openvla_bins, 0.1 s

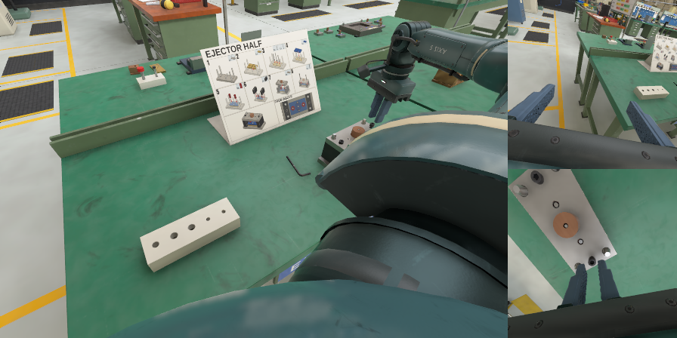R 360 -156 674, 0 70 71, -28 -68 68, 18. L -450 297 33, -19 -43 88, 98 -14 14, 110. Base. Head -46 45. Camera 498, 0 -71 -71

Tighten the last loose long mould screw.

128 131 131 128 128 128 43 128 128 128 128 128 128 255 128 128 128 128 128
